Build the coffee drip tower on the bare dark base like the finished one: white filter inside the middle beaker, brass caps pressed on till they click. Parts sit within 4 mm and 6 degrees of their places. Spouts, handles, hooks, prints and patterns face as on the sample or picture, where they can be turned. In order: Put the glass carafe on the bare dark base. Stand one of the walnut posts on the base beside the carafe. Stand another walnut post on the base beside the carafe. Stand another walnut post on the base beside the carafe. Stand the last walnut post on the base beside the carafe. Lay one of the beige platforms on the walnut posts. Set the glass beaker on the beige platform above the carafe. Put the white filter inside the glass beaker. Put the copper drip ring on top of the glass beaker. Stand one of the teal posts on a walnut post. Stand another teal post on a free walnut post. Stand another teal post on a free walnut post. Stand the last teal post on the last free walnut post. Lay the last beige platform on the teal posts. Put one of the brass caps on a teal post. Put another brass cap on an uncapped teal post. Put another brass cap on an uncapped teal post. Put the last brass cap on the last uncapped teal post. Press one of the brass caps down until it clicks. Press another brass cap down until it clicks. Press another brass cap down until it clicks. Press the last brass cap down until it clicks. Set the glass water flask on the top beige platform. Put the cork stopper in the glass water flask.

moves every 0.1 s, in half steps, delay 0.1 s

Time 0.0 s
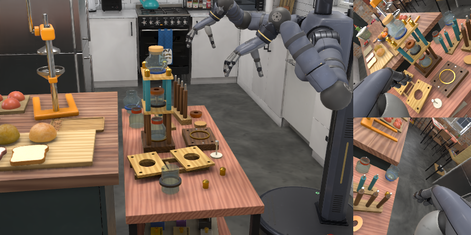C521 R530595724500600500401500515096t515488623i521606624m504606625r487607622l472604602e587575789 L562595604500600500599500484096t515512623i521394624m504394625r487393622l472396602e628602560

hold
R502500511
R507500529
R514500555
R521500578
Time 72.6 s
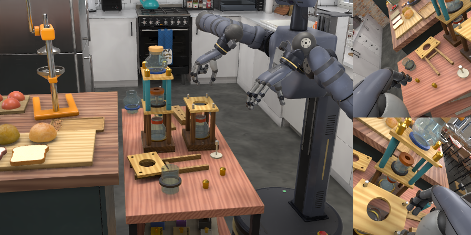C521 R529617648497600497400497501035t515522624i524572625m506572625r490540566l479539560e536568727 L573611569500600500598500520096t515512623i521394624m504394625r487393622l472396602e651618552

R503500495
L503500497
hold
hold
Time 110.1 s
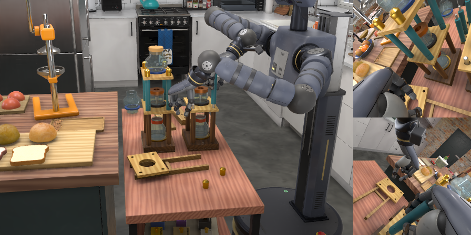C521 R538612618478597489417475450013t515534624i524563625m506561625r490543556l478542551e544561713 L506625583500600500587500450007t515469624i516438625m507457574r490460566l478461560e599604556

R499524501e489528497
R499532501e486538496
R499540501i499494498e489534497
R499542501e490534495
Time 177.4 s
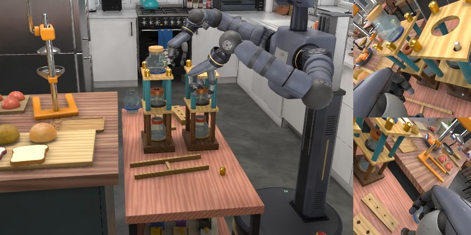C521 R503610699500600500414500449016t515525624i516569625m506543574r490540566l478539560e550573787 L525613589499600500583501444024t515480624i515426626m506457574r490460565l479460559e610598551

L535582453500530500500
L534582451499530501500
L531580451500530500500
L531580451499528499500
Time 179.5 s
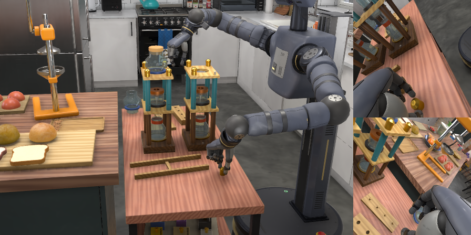C521 R503610699500600500414500449016t515525624i516569625m506543574r490540566l478539560e550572787 L542669564500600500536500407014t515474624i515434626m506457574r490460566l479461560e624610550

L501506501t500495500i500506500
Lt500495500i500506500
Lt500499499i500503499
Lt500495499i501506498m500500499l500500499
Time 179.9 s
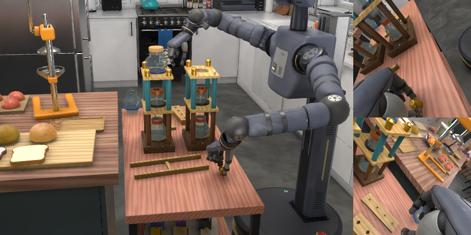C521 R503610699500600500414500449016t515525624i516569625m506543574r490540566l478539560e550572787 L542670564500600500536500407008t515471625i515438626m506456574r490460566l479461560e624610550

Lt501491497i502510496m500500497r500499498l500500498
L500496500t501487496i502512496r500500497l501500497
L500482500m500500497r500500497
L500464503m500500497r500500497l501500497
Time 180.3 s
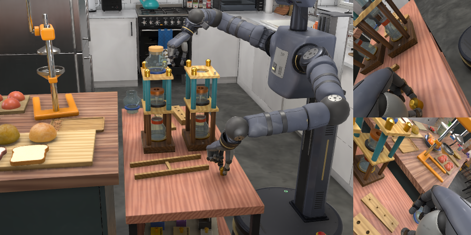C521 R503610699500600500414500449016t515525624i516569625m506543574r490540566l478539560e550572787 L542670564500600500536500407007t515470624i516440625m507456571r490460563l479461557e624610550

L499440511t501488497m500500497r500500497
L497418521m500500497r500500497l500500498
L497410532m500500497r500500497l500500498
L496410541
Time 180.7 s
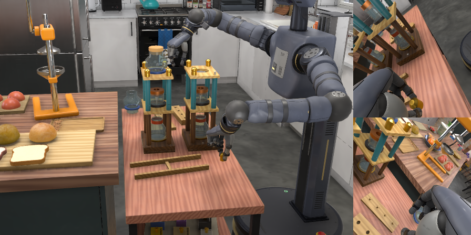C521 R503610699500600500414500449016t515525624i516569625m506543574r490540566l478539560e550572787 L541655567500600500536500407007t515470624i516440625m507456568r490460560l479461554e625607549

L496410547m500500497r500499498l500499498
L494412548
L494412548m500500497r500499498
L496412549
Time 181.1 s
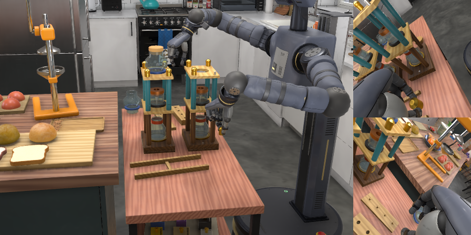C521 R503610699500600500414500449016t515525624i516569625m506543574r490540566l478539560e550572787 L540635577500600500536500407007t515470624i516440625m507456565r491460558l479460552e623604549

L496412549m500499498r499499499l500499499e469482504
L494412548e460476506
L496412549
L496414552r500498499l500499499
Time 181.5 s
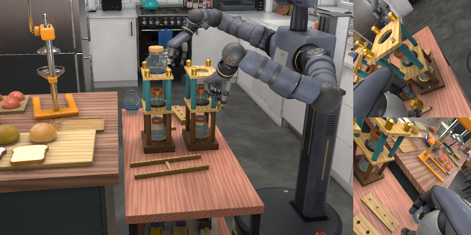C521 R503610699500600500414500449016t515525624i516569625m506543574r490540566l478539560e550572787 L539618587500600500536500407007t515470624i516440625m507455563r490459557l478459551e616600550

L494416553
L495418558
L495422563
L493428568
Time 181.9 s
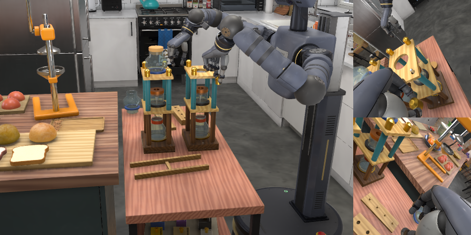C521 R503610699500600500414500449016t515525624i516569625m506543574r490540566l478539560e550572787 L538597601500600500536500407007t515470624i516440625m507455562r490457556l478458551e605595553

L492438569
L493452565
L496474549
L498496531
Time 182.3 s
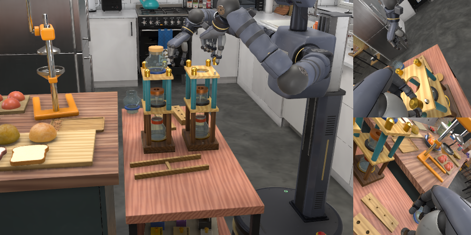C521 R503610699500600500414500449016t515525624i516569625m506543574r490540566l478539560e550572787 L537585614500600500536500407007t515470624i516440625m507455562r490457556l478458551e592589559

L499512514500500500500
L500522503e510504494
L501516499e512504492
hold
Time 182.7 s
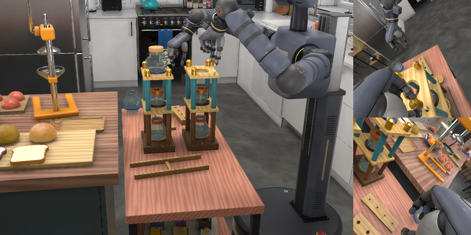C521 R503610699500600500414500449016t515525624i516569625m506543574r490540566l478539560e550572787 L536587618500600500536499407007t515470624i516440625m507455562r490457556l478458551e591589560

hold
hold
L501512499
L503526497503500500500
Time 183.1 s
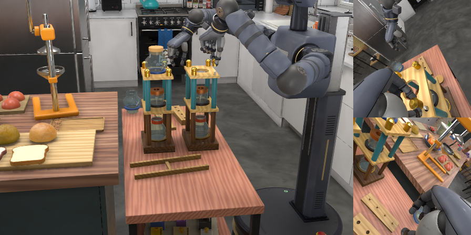C521 R503610699500600500414500449016t515525624i516569625m506543574r490540566l478539560e550572787 L537588618500600500536500407007t515470624i516440625m507455562r490457556l478458551e592589559

L501528499
L501522499
L500520500
L500518500
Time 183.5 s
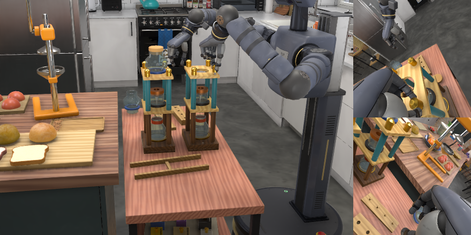C521 R503610699500600500414500449016t515525624i516569625m506543574r490540566l478539560e550572787 L537594618500600501536501407007t515470624i516440625m507455562r490457556l478458551e594592558

L500510500
hold
Lt503488497
hold
Lt501491498i501508498
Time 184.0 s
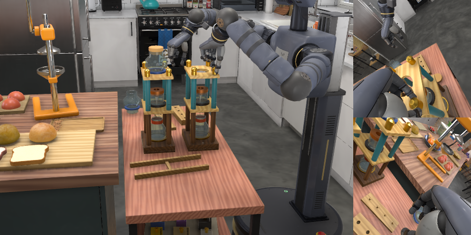C521 R503610699500600500414500449016t515525624i516569625m506543574r490540566l478539560e550572787 L537595618500600501536501407007t515470624i516440625m507455562r490457556l478458551e595594558

Lt500497499i501503499
L500500500t499501500i500499500
Lt500502500i500498500
L500496500t499503500i499497500
L500484500t500504500i500496500
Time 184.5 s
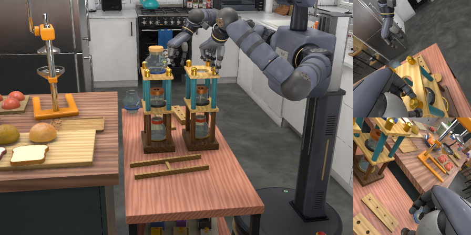C521 R503610699500600500414500449016t515525624i516569625m506543574r490540566l478539560e550572787 L537595618500600501536501407010t515471624i516438626m507455562r490457556l478458551e595594558

L500470500t500504500i500494500m500501505r500502504l500502504
L501466501t500501500m500501504r500501504l500501503
L501468501m500502508r500502507l501502505
L500482500m499501507
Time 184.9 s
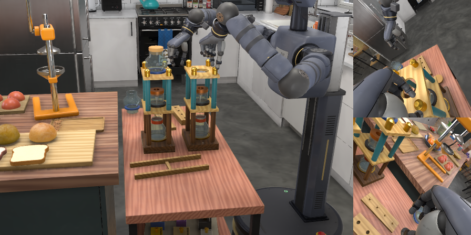C521 R503610699500600500414500449016t515525624i516569625m506543574r490540566l478539560e550572787 L537590618500600501536501407016t515475624i516432626m507456566r490459559l478460553e593591559

L500494500m499500506r500500504l500500502
Lm500500502r500500502l500500502
Lm500499502r500500502
Lt500496500i499505500r500501502l501501503
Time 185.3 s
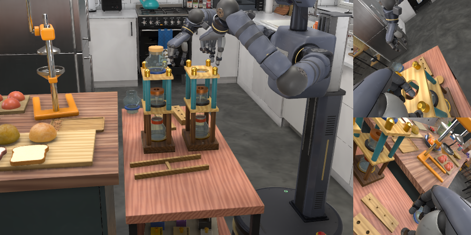C521 R503610699500600500414500449016t515525624i516569625m506543574r490540566l478539560e550572787 L537587618500600501536501407016t515475624i516431626m506457573r490459564l478460557e592590559

Li500506500
L500502500t500496500i500506500r500500501
Lt500496500i501507500
L501504499i501506500
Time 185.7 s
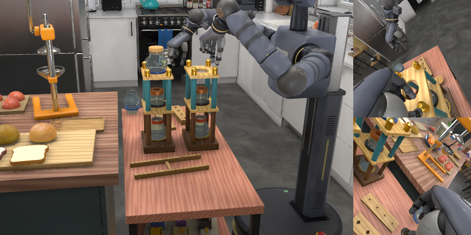C521 R503610699500600500414500449016t515525624i516569625m506543574r490540566l478539560e550572787 L537588618500600501536501407010t515471624i515436626m506456574r490460566l479461559e592590559

Lt500497500i501507500
L500502500t500496500i501506500
L500502500497500500500t500496500i500506499
Lt500496500i500505499
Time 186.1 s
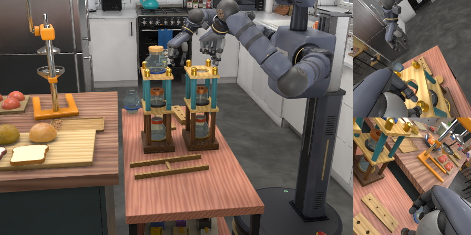C521 R503610699500600500414500449016t515525624i516569625m506543574r490540566l478539560e550572787 L537588618500600501536501407001t515466624i517445626m506456574r490460566l479461560e592590559

L501502501t500496500
L501504501t499496500
L500510500t500496500i500501500
L499516499t500495500
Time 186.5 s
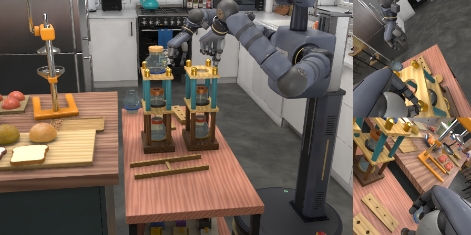C521 R503610699500600500414500449016t515525624i516569625m506543574r490540566l478539560e550572787 L537589618500600500536500407000t515462624i517448625m506456574r490460566l479461560e592590559

L499522499t500499500
L497528497t501486495i502514495m500500499r500500499l500500499
L496536496t503475489i505526488m500500497r500500497l500500498
L495542494t503480492i504520491l500500497
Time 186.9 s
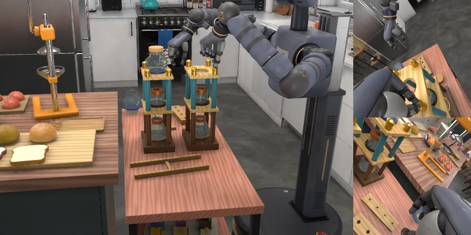C521 R504610699500600500414500449016t515525624i516569625m506543574r490540566l478539560e550572787 L537591618499600500536501407000t515460625i517449625m506456574r490460566l479461559e593592558

L492542494t502486495i503513495m500500497r500500497
Lt501492497i501507497m500500498r500499498l500499498
L493544495
L495544494498502494500
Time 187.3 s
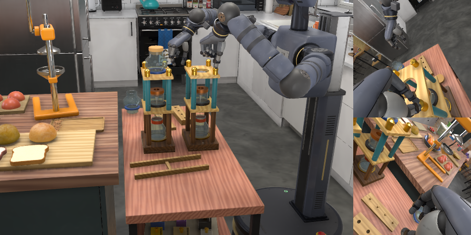C521 R504610699500600500414500449016t515525624i516569625m506543574r490540566l478539560e550572787 L537591618498600501537502407000t516462625i518450625m506456570r490459562l478461556e594592558

hold
L493540493
L495526497i501507498m500500501r500500501l501500501
L496510498
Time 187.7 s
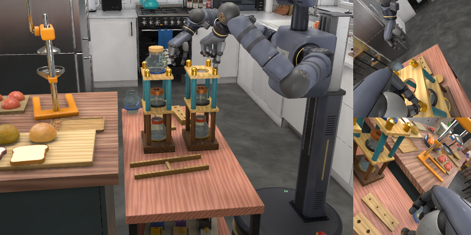C521 R504610699500600500414500449016t515525624i516569625m506543574r490540566l478539560e550572787 L537591618498600500536501407000t514462624i517450625m506456570r490459562l478460556e593592558

Re499500499 L496486498e496484504
L494468500
L480466499t501490497i501508497
L462480496t502489497i502509497
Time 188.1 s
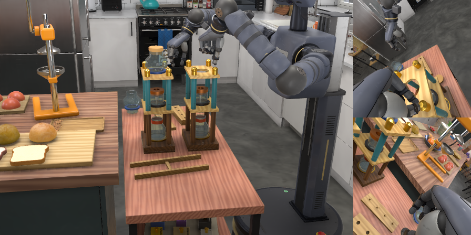C521 R503610699500600500414500449016t515525624i516569625m506543574r490540566l478539560e550572787 L536587617500600500536500407000t515461624i517450625m506456571r490459563l479460557e591589560

L440494492t502488496i502511496m500500499r500500499
L426500489t502487496i502512495l500500499
L435504491
L455508495t502484494i502514494
